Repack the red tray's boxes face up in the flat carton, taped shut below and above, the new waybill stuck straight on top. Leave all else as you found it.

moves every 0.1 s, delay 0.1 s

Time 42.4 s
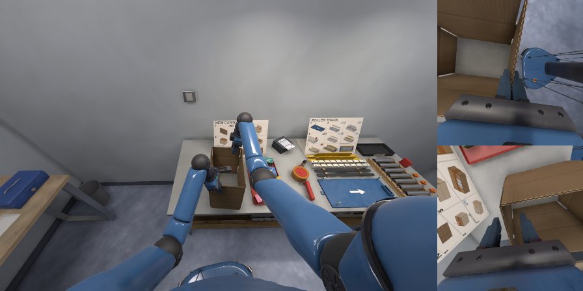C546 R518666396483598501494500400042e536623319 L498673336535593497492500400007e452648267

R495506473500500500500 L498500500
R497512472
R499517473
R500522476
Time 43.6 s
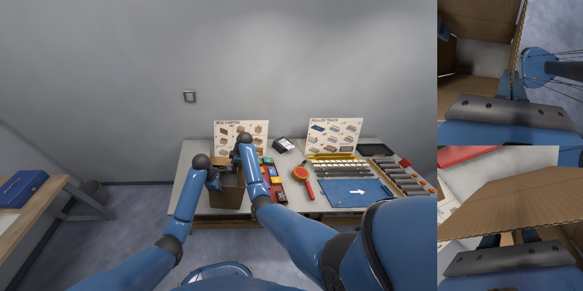C546 R517680377483598502494501400042e539641300 L498673336535594496492499400007e453648268

hold
hold
L500493500502499499500
L500473500506497496500
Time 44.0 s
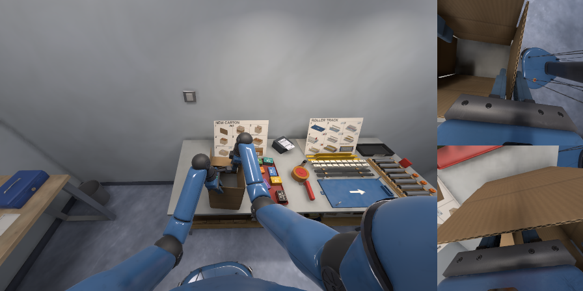C546 R517681377482598501494500400042e538641299 L498673336536593497492500400020e453648268

L500460500511502495540
L499465501516515496540
L500477503519528500540
L500490504521539504540
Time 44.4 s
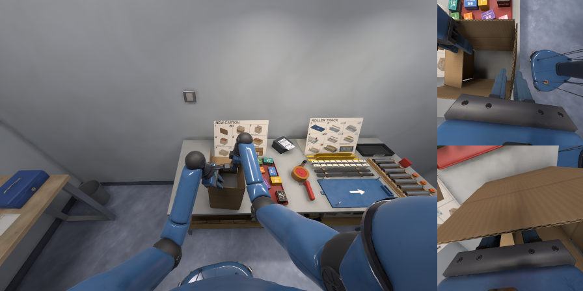C546 R517681377482598501494500400042e539641299 L498659336542590510479520404020e452649267

L500497504523545507540
L499500504523547509540
L499500504522547510540
L499500504522548510528
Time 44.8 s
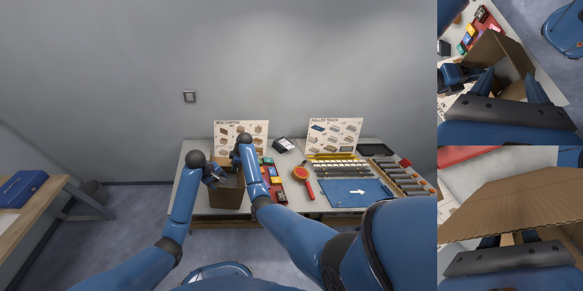C546 R517681377482598501494500400042e539641299 L498657338540591513424540450073e453648267

L499500504522548510500
L499500504521547510500
L499500504520547510500
L499500503520548511500
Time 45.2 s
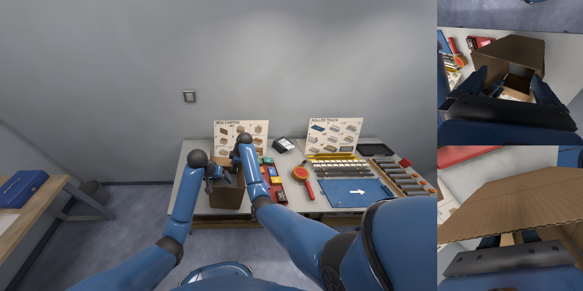C546 R517681377482598501494500400042e539641299 L497657339536592516409531526094e453648268

L499500503520548512500
L499500504519548512500
L499500504518548512500
L499500504518548513500
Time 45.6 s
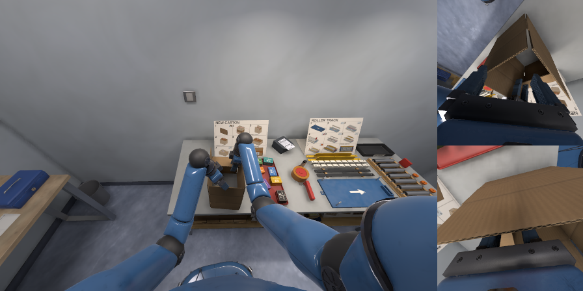C546 R517681377482598501494500400042e539641299 L497657341532593518450501586094e454647269

L500505503514543512500
L500519502503528510500
L499525501496513508500
L499515501496504504500
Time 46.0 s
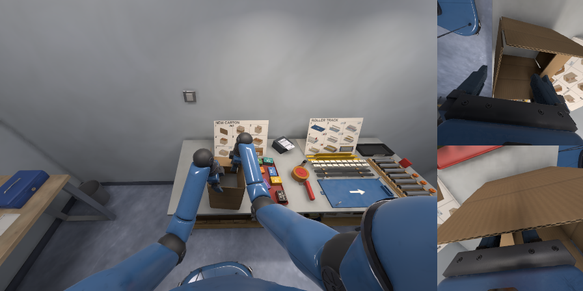C546 R517681377482598501494500400042e539641299 L497662342526596514502485599094e455647270

L500504500499501501500
hold
hold
L499500505499498500500
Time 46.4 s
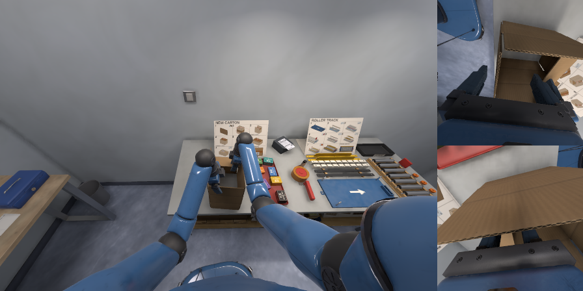C546 R517681377482598501494500400042e539641299 L497665342524596512504487599094e456646270

L498500509498497501500
L498500512498498501500
L499500513498500501500
L500501516496501502500
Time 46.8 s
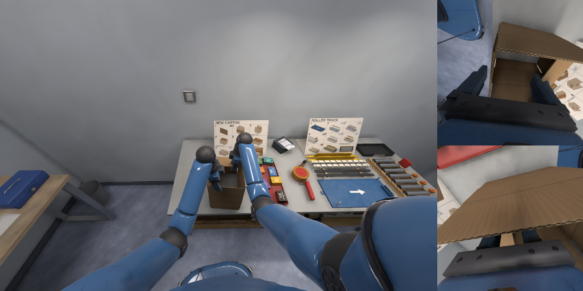C546 R517681377482598501494500400042e539641299 L496665346522597510501490599094e457645273

L501502519495501503500
L501505522494501503500
L501508524494501503500
L502511524
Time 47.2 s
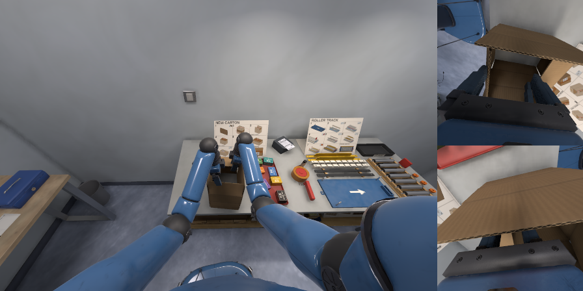C546 R517681377483598502493501400042e539641299 L496667354518598501504499600094e459638282

L502514523
L501518520
L500521517
L500524514
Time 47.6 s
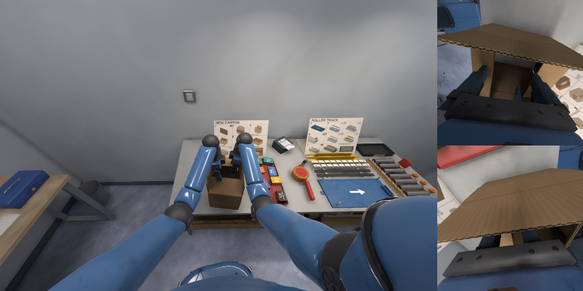C546 R517681377482598502494501400042e538641299 L497673363517598499504501600094e461632290

L500527511
L500529506
L499528502
L499520500
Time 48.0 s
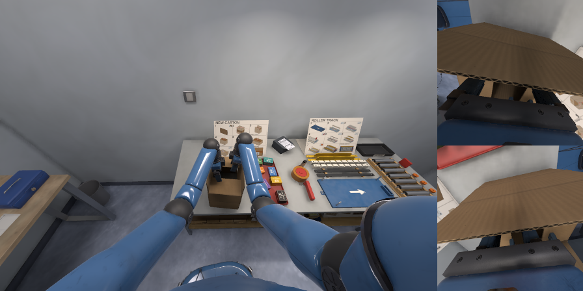C546 R517681377482598501494500400042e539641299 L497684367518598499504500600093e461629292

hold
hold
hold
R497482499
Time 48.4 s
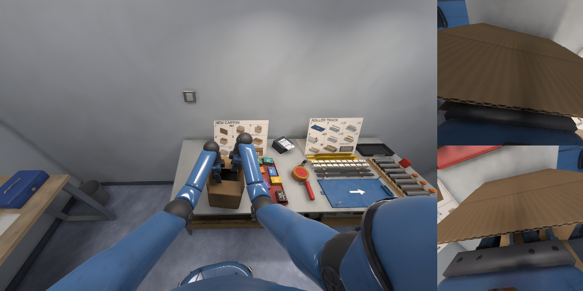C546 R517681377482598501494500400042e538641299 L497687367518598500504500600094e461630292

R495463497502500500500
R500453495509501504500
R508452491516503508540
R521466485514503512540
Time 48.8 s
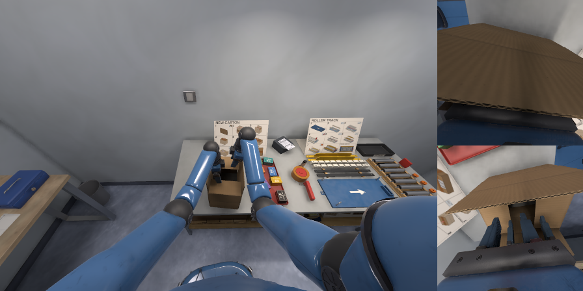C546 R517665375479597511492509401042e539641298 L497687367518598499504500600094e461630292

R531484482508502516540
R528501485501500513540
R518511491497499507540
R506512497496499503531
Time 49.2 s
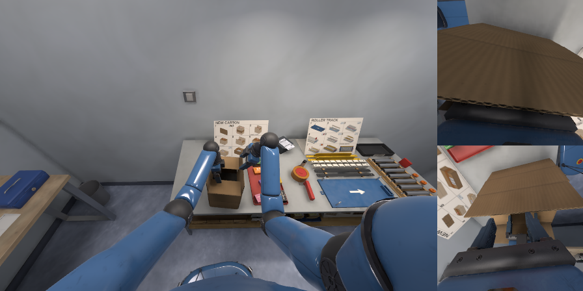C546 R527659369462590521487517402069e546648289 L497687368518598500504500600094e460630292

R497514497495498500500
R487515498496498499500
R481517498496498499500
R478521498494497501500
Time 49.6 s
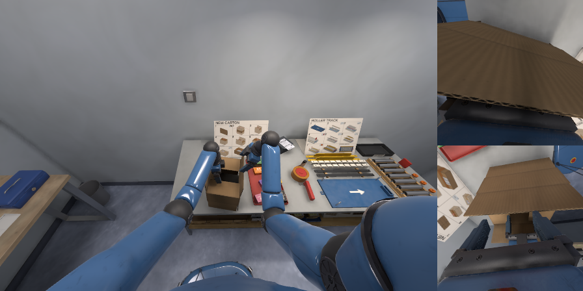C546 R526660369460590515489512401092e548647291 L497687368518598500504499600093e461630292

R476525498492496503500
R476532497494497506500
R478537496496497508500
R484543495499498509500 L498503501499499501500
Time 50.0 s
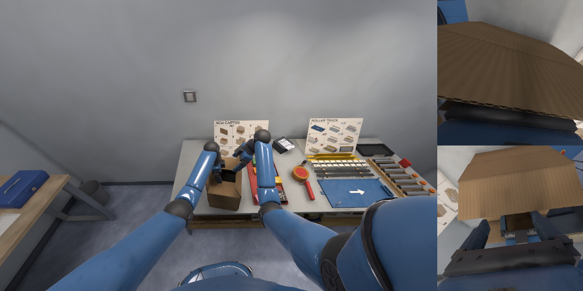C546 R516665370453588503492499400094e546644295 L497687368518598500504499600094e461630292

R487529502503499511500
R493523501503500511500
R497520500502500511500
R500524499500500509500
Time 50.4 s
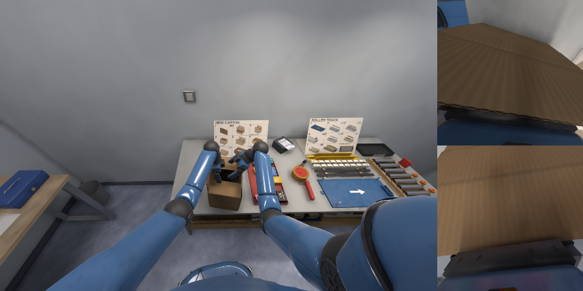C546 R511677370440580505493501400094e546647290 L497687368518598500504500600094e461630293

R501530498499500507500
R500528498499499506500
R501520499
hold
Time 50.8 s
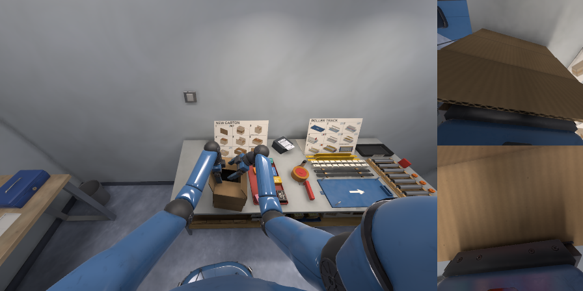C546 R511680371437577505492501400093e547648290 L498686368518598500504499600094e462630294

hold
hold
R512497497
R520476496
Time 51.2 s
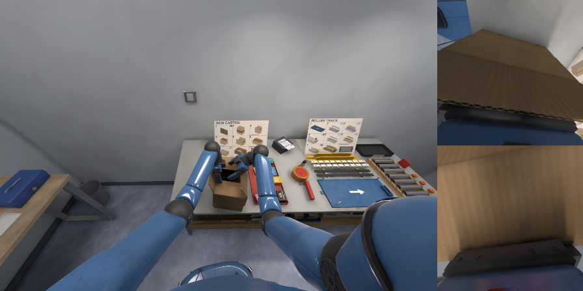C546 R512680371438578505492500400093e547648290 L498686368517599500504499600094e462630294

R522458495
R525448496502499503500
R533457493507505493500
R539473491511510484500
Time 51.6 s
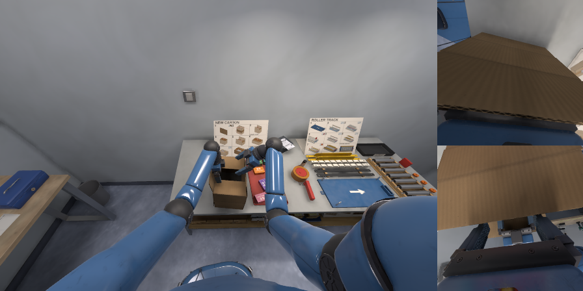C546 R522662367436577507491502400094e550647289 L496686367516599500504500600094e461630292

R536488491510511482500
R529498494508508483500
R517502497505504489500
hold
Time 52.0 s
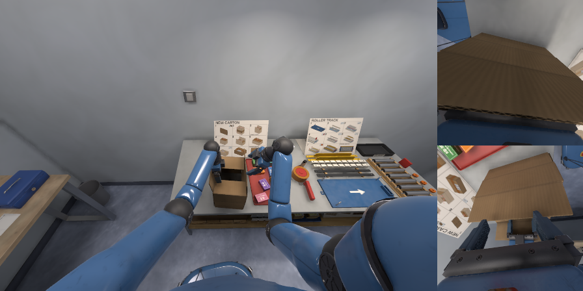C546 R537658364459587526480520404094e551650283 L497687368516599500504500600094e461629293

R501500500 L501503498
hold
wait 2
R500501501
hold
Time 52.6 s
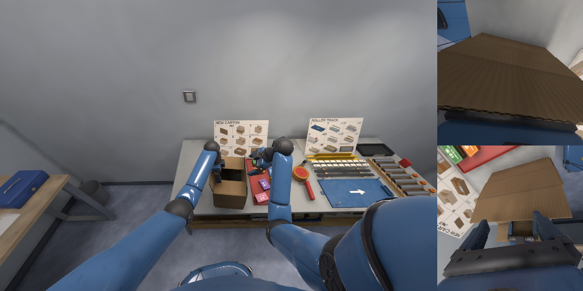C546 R537658364461588527480521404094e551651282 L497687368516599500504500600094e461629292

R500501501
hold
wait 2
R499507506498497499500
R497513512496495498500
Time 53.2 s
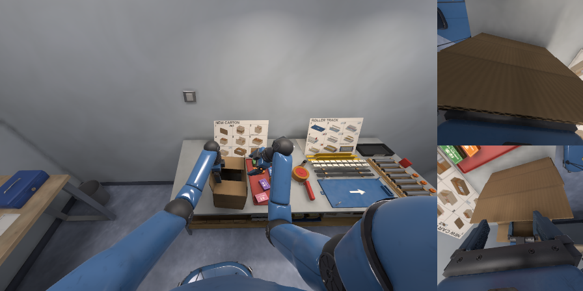C546 R537659364461588527481520404094e551650282 L497687368516599500504500600094e461629292

R494512510496496499500
R491508504497498500500
R486505501497498500500
R483504501497498500500
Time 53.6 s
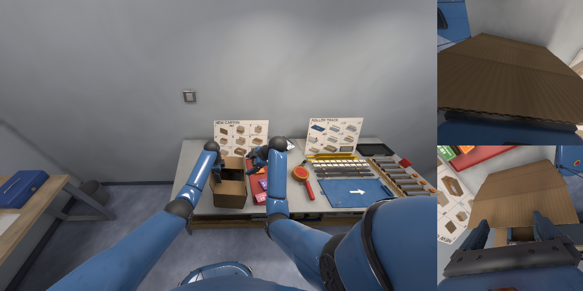C546 R534663367460590519487515402094e550649286 L497687368516599500504500600094e461630292

R481507502495498502500
R479511502493498504500
R479515502492497507500
R480520502493497509500
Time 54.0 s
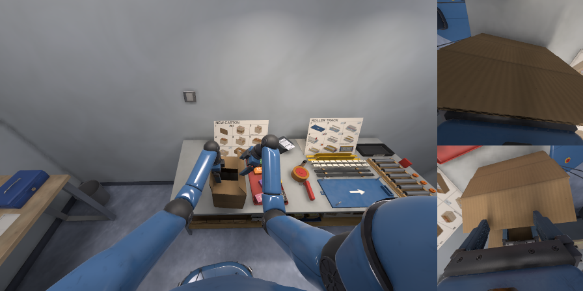C546 R526667368456589509490506401094e548647289 L496687368516599500504500600094e461629293

R483525502497498510500
R487527501500500511500
R493525500501501512500
R499524500501501511500
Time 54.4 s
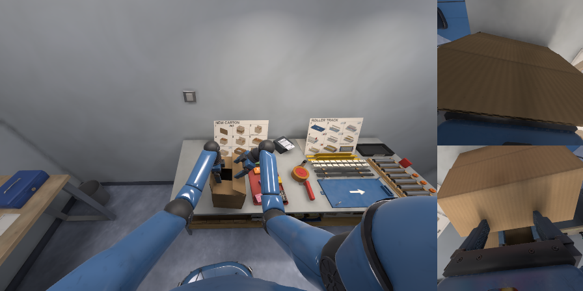C546 R519676368442581504493500400094e548647290 L497687368517599500504500600094e461630292

R501523500501500508500
R503521500501500505500
R503514500
hold
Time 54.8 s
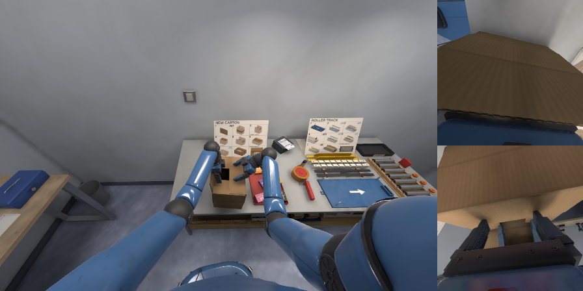C546 R519682369432574505493500400094e550648287 L497687368517599500504499600094e461630293

hold
hold
L500483500
L501462501
R501510500 L503446503
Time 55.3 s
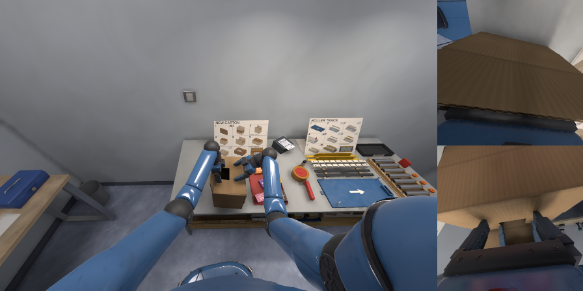C546 R519682369432573505493500400094e550648288 L497684368517599499504500600094e461629293

L500442501500500499500
L485452496501500495500
L468469491501501490500
L458491488501501488500
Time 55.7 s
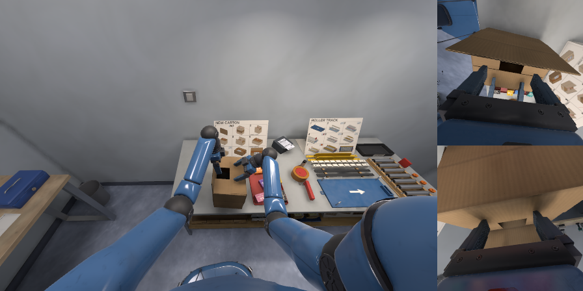C546 R519682369433574505493500400094e550648288 L495661367520598501503498600094e460628295

L459510488500501488500
L477526492497502493500
L499533498496502499500
L518522501
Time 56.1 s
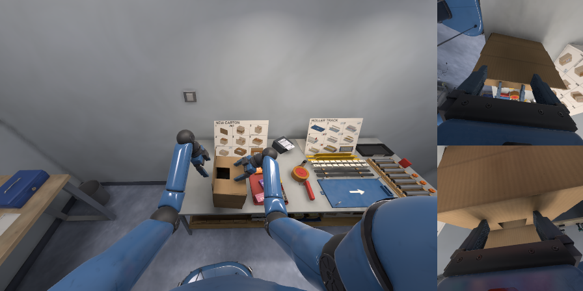C546 R520682369433574505493500400094e551648288 L481663362535594501505497600094e449636289

L528507500
L529502500
L527505500
L526509501
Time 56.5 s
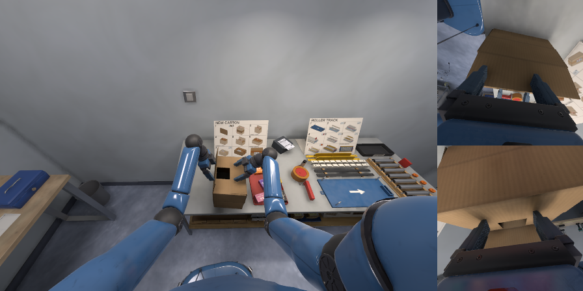C546 R520682369433574505493500400094e550648288 L489669361534594498506500600094e452636288

L525514501
L523518500
L522520500
L523519500
